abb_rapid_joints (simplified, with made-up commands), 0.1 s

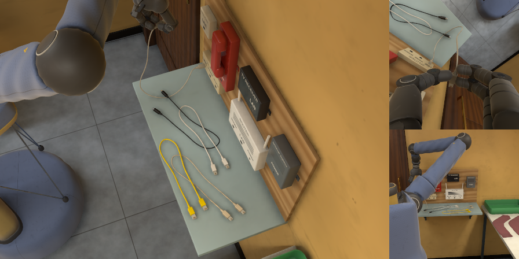R joints -7 127 22 124 -69 30 44, 586 -455 264, 16 2 -99, -14 99 0, 6, tips 0 -15 159, 15 13 159, -15 13 161. Torso joints 567. Base. Camera -102 -1177 1238, 41 34 -85, 64 -77 0
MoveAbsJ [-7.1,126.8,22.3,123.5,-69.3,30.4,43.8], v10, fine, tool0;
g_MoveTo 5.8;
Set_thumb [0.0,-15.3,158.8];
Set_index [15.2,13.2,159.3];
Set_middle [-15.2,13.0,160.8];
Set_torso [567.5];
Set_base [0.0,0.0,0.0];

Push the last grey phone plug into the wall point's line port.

MoveAbsJ [-8.0,126.5,20.6,121.2,-70.6,26.5,53.8], v300, fine, tool0;
g_MoveTo 0.0;
Set_thumb [0.0,-9.5,155.8];
Set_index [15.2,10.6,158.2];
Set_middle [-15.2,7.0,157.9];
Set_base [-0.1,-0.1,0.0];
